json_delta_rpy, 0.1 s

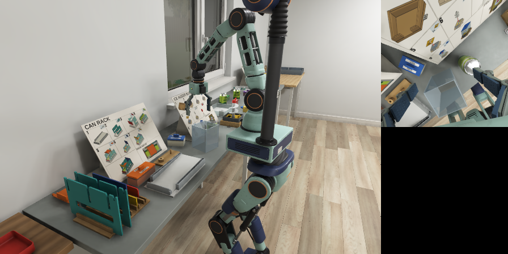R 408 -37 185, 0 -1 -100, -30 -95 1, 138. Base. Camera -424 1069 620, 59 -73 -35, -78 -62 -2

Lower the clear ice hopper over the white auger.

{"arm": {"position": {"x": 0.2, "y": 21.7, "z": -3.0}, "rotation": {"roll": 0.0, "pitch": 0.2, "yaw": 2.4}}}
